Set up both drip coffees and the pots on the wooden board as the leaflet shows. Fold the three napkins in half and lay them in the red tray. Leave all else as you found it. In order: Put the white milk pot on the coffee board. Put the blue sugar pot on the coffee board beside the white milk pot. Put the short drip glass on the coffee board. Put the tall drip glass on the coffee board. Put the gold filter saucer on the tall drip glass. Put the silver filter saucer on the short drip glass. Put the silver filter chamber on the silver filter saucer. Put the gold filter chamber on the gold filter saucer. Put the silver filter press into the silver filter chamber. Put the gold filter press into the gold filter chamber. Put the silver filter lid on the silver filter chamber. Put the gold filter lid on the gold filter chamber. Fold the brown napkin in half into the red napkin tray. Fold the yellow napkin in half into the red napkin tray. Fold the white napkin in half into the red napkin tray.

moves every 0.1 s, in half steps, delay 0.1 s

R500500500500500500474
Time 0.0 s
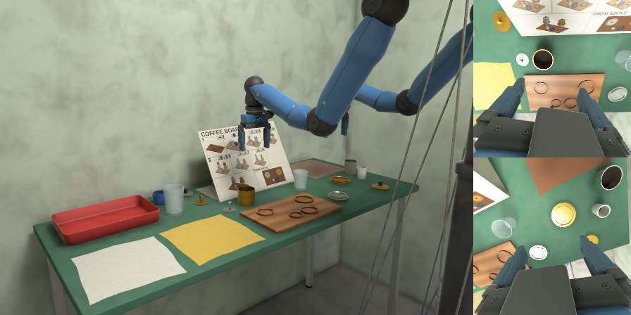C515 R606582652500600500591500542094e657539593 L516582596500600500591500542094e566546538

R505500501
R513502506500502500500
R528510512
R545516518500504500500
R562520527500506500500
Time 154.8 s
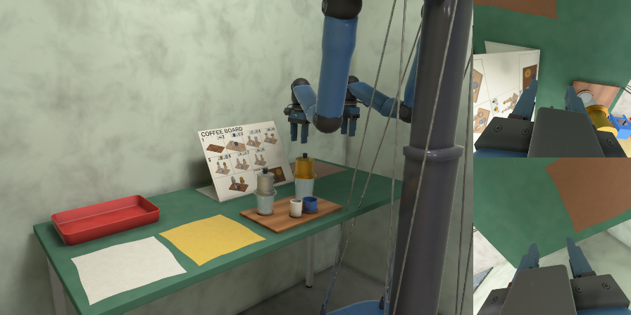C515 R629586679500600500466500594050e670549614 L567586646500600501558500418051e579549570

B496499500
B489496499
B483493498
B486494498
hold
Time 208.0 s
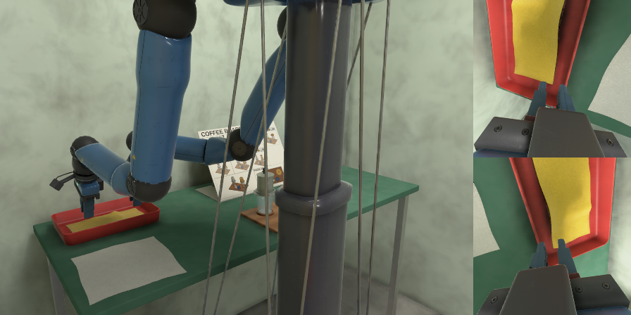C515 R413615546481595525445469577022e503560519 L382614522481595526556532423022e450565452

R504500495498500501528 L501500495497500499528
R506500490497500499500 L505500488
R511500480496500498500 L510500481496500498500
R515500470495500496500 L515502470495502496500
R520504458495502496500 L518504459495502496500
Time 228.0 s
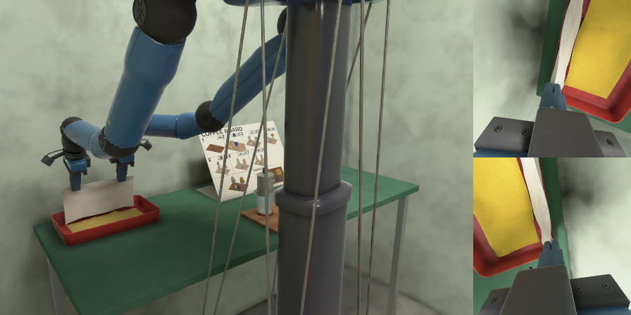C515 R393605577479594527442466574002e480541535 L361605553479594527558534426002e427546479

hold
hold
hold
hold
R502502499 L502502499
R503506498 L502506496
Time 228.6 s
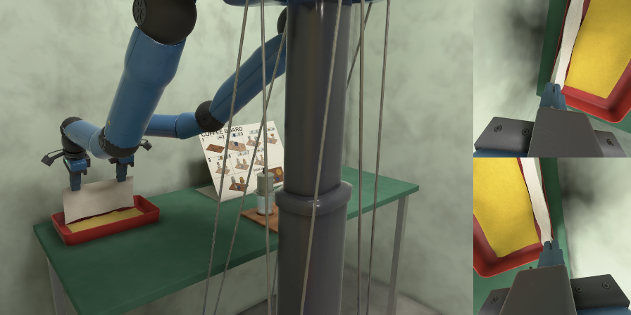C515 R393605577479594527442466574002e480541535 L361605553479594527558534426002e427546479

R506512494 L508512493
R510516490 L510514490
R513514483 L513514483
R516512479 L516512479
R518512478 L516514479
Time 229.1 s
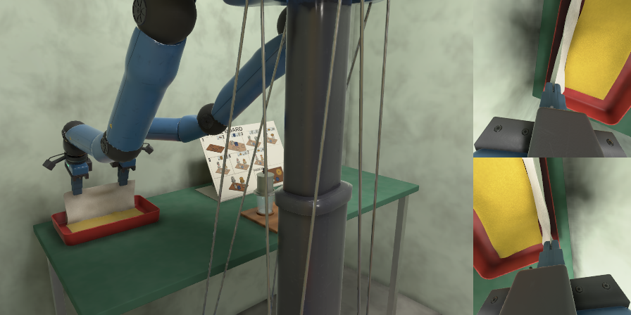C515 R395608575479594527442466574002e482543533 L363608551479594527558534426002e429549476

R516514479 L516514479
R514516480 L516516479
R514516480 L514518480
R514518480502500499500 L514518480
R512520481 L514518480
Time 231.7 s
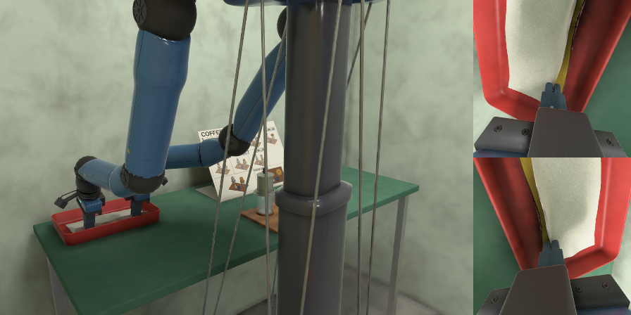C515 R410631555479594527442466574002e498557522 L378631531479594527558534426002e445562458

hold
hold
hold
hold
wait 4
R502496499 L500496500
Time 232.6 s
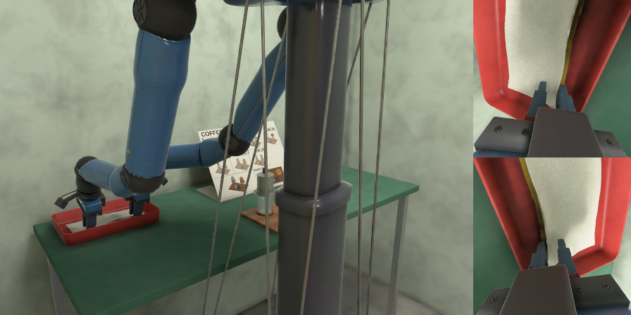C515 R410631555479594527442466574022e498557522 L378631531479594527558534426022e445562458

R503492498 L501490497
R504482495 L503482494
R507472492 L507472492
R509464488499500498500 L509466488499500498500
R511460487 L511462487
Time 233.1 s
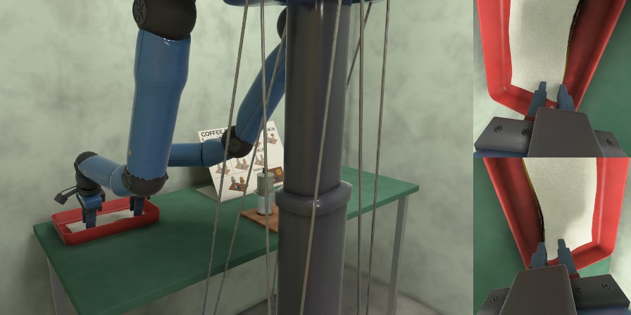C515 R411627554479594527442466574022e500558522 L379627530479594527558534426022e446563456

R512460484497500499500 L512460484497500499500
R511464482497500499500 L513462483
R512468484499500498500 L512466484499500498500
R512474484499500498500 L512474484
R509480488499500498500 L509482488499500498500
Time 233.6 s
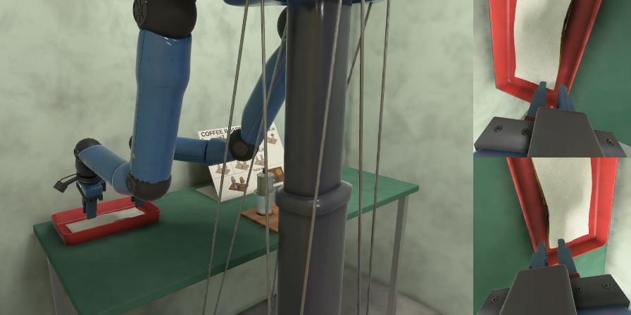C515 R414616549480595526441468574022e504560520 L383616525481595526559532426022e450565453

R505488493 L505488493
R502494496 L502494496
hold
hold
hold
R504496495500500500540 L504496495500500500540
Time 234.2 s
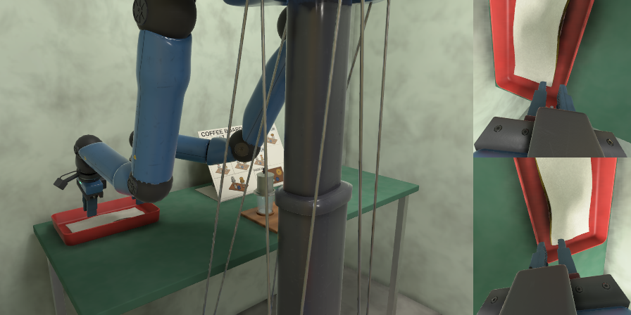C515 R415614548481595525441469574022e505560519 L384614523481595525559532426022e451565452

R508492491500500500540 L509492492500500500540
R516486484500500500540 L516486484500500500540
R524478477500500500540 L524480477497500499540
R530472469500500500540 L530470469500500500540
R538468462500500500540 L538466462500500500537
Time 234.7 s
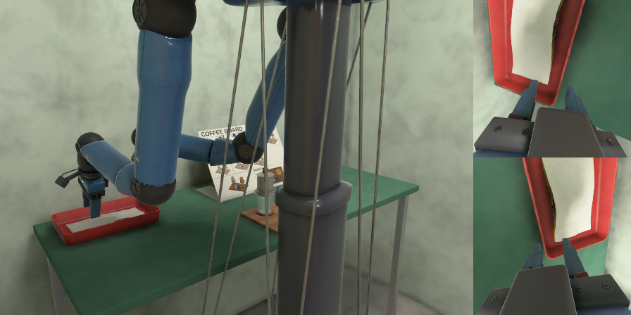C515 R418611544481595525441468574044e508562518 L387611520481595525559531425058e453566449

R544466456500500500535 L544466456
R548468451 L549468453
R550472450 L551472452
R553478451499502498500 L551478452
R552482454 L549482453
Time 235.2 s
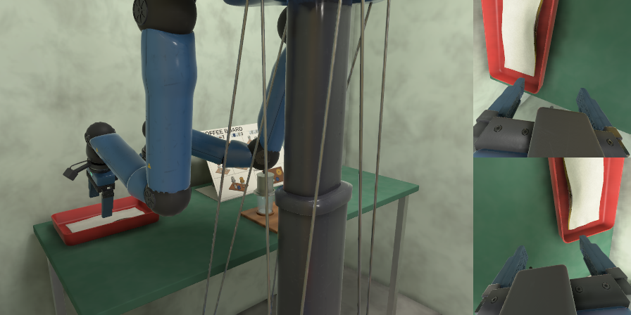C515 R431602532481595525441468574094e519566514 L399602508481595525559531425094e464568438

R548486456 L548486456
R541488463 L544488463
R535490468 L538490469
R529494474 L529492474
R523496480 L521494481
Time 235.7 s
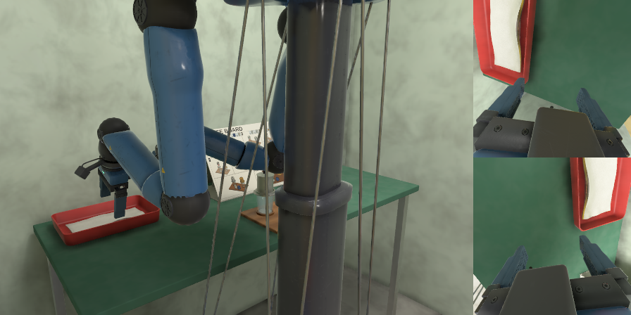C515 R443598521481595525441469575094e530568512 L412598497481595525559531425094e474568427

R514496488 L514496488
R508498493 L508498493
L502500496
R502500499498500501500
L500500500
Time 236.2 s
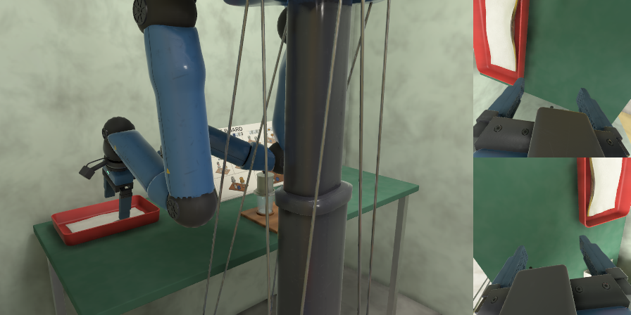C515 R447597518482595525441469575094e533568512 L415597494481595525559531425094e478567424

hold
hold
hold
hold
hold
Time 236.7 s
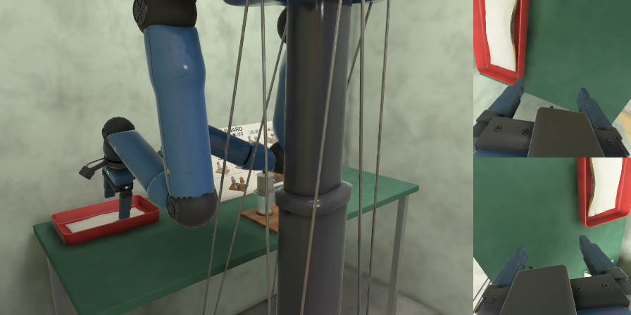C515 R447597518481595524442469575094e533568512 L415597494481595525559531425094e478567424

hold
hold
hold
hold
hold
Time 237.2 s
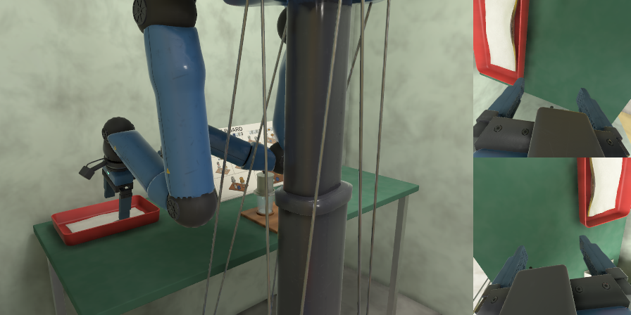C515 R447598518481595524442469575094e533568512 L415597494481595525559531425094e478567424

done
